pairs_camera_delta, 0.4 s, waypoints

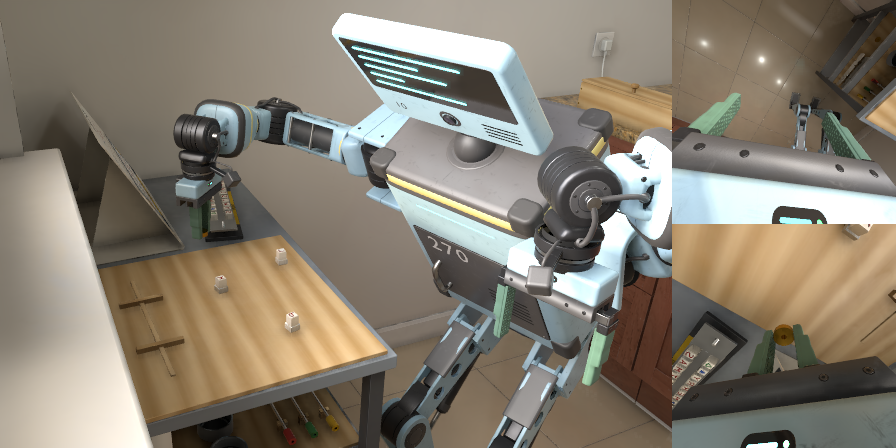R -281 12 1390, -5 90 42, -28 39 -87, 25. L 248 148 795, -3 90 43, -68 -34 65, 110. Base. Camera 697, 3 -90 -43

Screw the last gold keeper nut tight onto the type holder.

R: position x=+27 y=-37 z=+84 rotation rx=-1.3 ry=+25.0 rz=+11.3 grip=-25 | L: position x=+0 y=+0 z=+0 rotation rx=-0.1 ry=+0.0 rz=+0.0 | base forward=+0 left=+0 turn_left=+0.0
